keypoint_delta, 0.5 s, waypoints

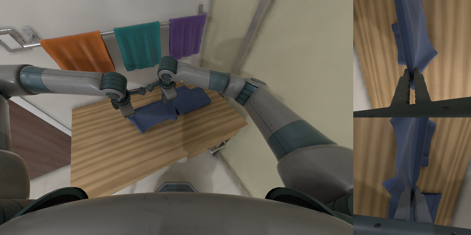R -70 500 477, -15 95 29, -44 -33 84, 8. L -243 500 383, -15 95 29, 44 33 -84, 10. Base. Head 0 54. Camera 1483, 0 82 58, 100 0 0

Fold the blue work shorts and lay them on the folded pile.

R524439527482487534488483524 L523438529483488533488484523 B500500500 E500500
